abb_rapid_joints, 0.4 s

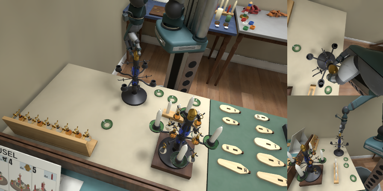R joints -44 10 111 54 108, 370 343 294, -23 58 -78, 39 -68 -62, 20, tips 14 22 124, 15 70 125, 7 45 63. Torso joints 651. Base. Camera 539 1039 785, -21 -64 -73, -97 23 8
MoveAbsJ [-44.5,10.4,111.4,53.7,107.6], vmax, fine, tool0;
g_MoveTo 20.4;
Set_thumb [13.8,22.5,123.8];
Set_index [15.3,70.4,124.8];
Set_middle [6.7,45.3,62.7];
Set_torso [651.4];
Set_base [0.0,0.0,0.0];

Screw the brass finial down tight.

MoveAbsJ [-43.5,12.5,108.4,50.3,57.0], vmax, fine, tool0;
Set_thumb [14.4,21.7,123.8];
Set_index [15.4,70.7,124.8];
Set_middle [6.7,44.2,67.4];
Set_base [-0.2,0.0,0.0];
